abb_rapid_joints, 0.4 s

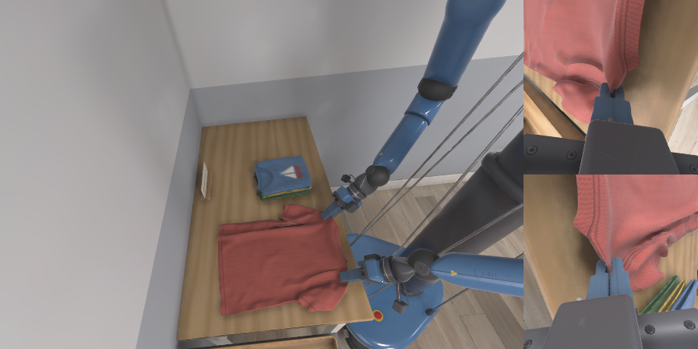R joints -39 -27 84 -52 -23 -12, 330 -103 33, 70 17 -69, 70 -1 71, 6. L joints -33 -27 85 -46 -18 -23, 333 112 33, 70 -18 -69, -70 1 -71, 3. Torso joints 845. Base. Camera 563 336 815, -2 -65 -76, -99 11 -6
T_ROB_R: MoveAbsJ [-38.9,-26.5,84.3,-52.4,-23.1,-11.9], vmax, fine, tool0;
T_ROB_R: g_MoveTo 5.6;
T_ROB_L: MoveAbsJ [-32.6,-27.1,84.7,-45.6,-18.1,-23.3], vmax, fine, tool0;
T_ROB_L: g_MoveTo 2.9;
Set_torso [845.0];
Set_base [0.0,0.0,0.0];

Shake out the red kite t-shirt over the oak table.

T_ROB_R: MoveAbsJ [-38.7,-26.4,84.2,-52.2,-23.0,-12.2], vmax, fine, tool0;
T_ROB_R: g_MoveTo 3.2;
T_ROB_L: MoveAbsJ [-32.3,-27.0,84.6,-44.9,-17.9,-24.2], vmax, fine, tool0;
T_ROB_L: g_MoveTo 1.7;
Set_base [-0.1,0.0,0.0];
